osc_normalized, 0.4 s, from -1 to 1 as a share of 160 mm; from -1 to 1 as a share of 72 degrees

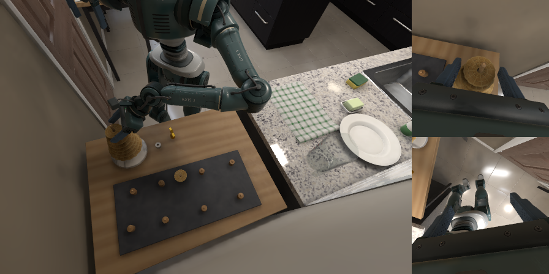R 234 -169 364, 0 0 -100, 0 -100 0, 110. L 495 89 194, 57 -52 -64, -68 -73 -1, 72. Base. Camera 647 490 758, -45 -17 -88, -47 88 7

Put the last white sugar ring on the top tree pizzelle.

[0.000, 0.000, 0.000, 0.000, 0.000, 0.000, -1.00, -0.089, 0.089, 0.102, 0.016, 0.024, 0.000, 0.23, 0.000, 0.000, 0.000]
